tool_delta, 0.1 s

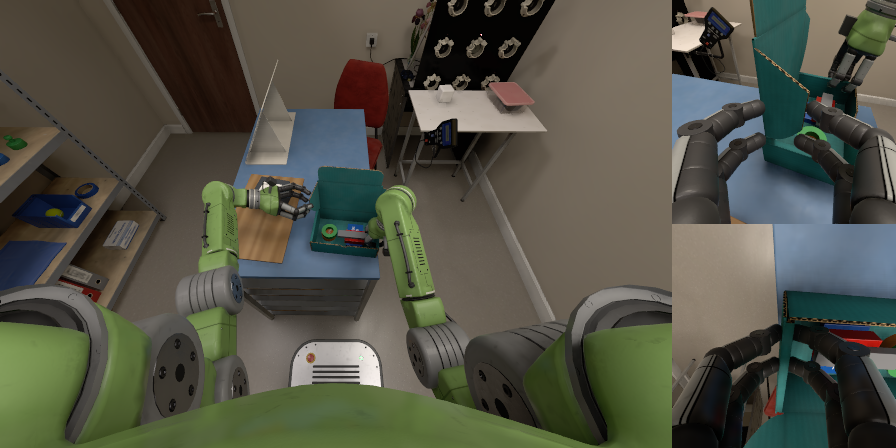R 142 664 364, 1 98 17, -100 0 1, 3, tips 19 -7 145, 18 12 145, -18 8 145, -18 -10 146. L -95 581 456, 92 34 19, 20 -1 -98, 37, tips 19 28 145, 18 -26 145, -18 -26 145, -18 18 144. Base. Head 0 57. Camera 1567, 0 84 54, 100 0 0

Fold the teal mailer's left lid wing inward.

R500500500500500499497t500530479i500457469m500460470r500544467 L489497472500500500499t500503502i500495502m500495502r500513503 B500500500
